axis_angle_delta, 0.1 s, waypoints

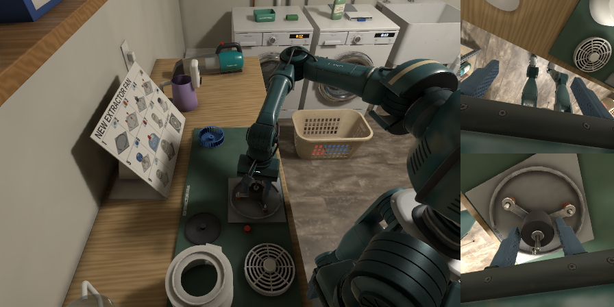R 412 -251 58, 1 0 -100, 90 -43 1, 54. L 449 172 261, 0 0 -100, 0 -100 0, 110. Base. Camera 605 225 709, -17 -69 -70, -97 25 -2

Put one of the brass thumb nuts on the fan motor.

right position: -0.1 0.0 3.8; rotation: 0.32 0.01 0.95 0.8
left position: 0.0 0.0 0.0
base: 0.0 0.0 0.0
